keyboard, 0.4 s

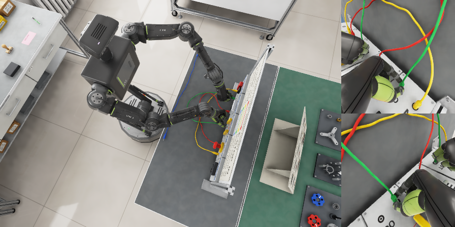R 236 1216 311, 51 58 -64, 40 50 77, 1, tips 9 33 124, 16 53 126, 7 45 63, -10 43 56, -22 41 51. L 297 1213 490, 81 58 2, 30 -43 85, 0, tips 12 -36 124, 16 -57 125, 7 -45 62, -10 -43 56, -22 -42 51. Base. Camera 1290, -7 95 30, 100 7 0

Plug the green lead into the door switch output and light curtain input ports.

R> a13 f2 w6 x1 thumb 3 -2 1 index 0 1 1 L> d1 f1 thumb 0 -1 0 index 0 1 0
